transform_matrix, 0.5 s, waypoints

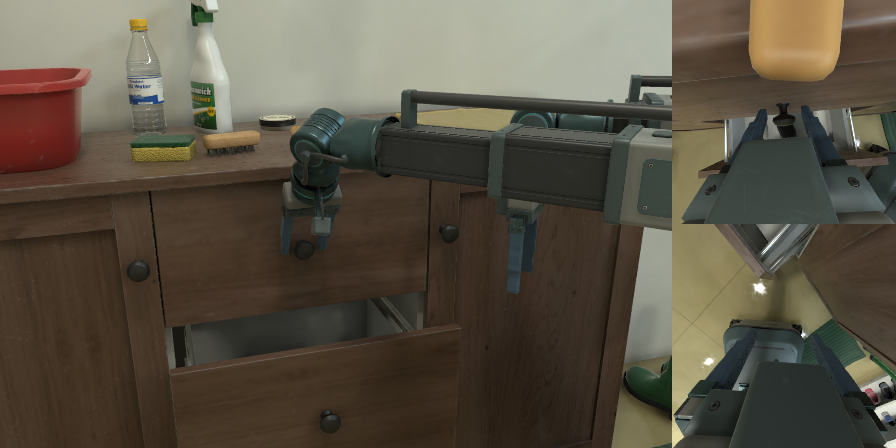R 450 -94 628, 0 0 -100, 0 -100 0, 80. L 771 34 668, 39 -40 -83, -71 -70 0, 50. Camera 251 861 1038, 46 -83 -33, -88 -48 -2
right matrix: 1.000 0.000 -0.002 0.450 0.000 -1.000 -0.002 -0.094 -0.002 0.002 -1.000 0.628; gripper: 0.080
left matrix: 0.583 -0.714 0.387 0.771 -0.593 -0.700 -0.399 0.034 0.556 0.003 -0.831 0.668; gripper: 0.050

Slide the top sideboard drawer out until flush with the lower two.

right matrix: 1.000 0.000 -0.001 0.450 0.000 -1.000 -0.002 -0.094 -0.001 0.002 -1.000 0.629
left matrix: 0.587 -0.714 0.381 0.774 -0.598 -0.700 -0.390 0.031 0.545 0.001 -0.838 0.669; gripper: 0.023
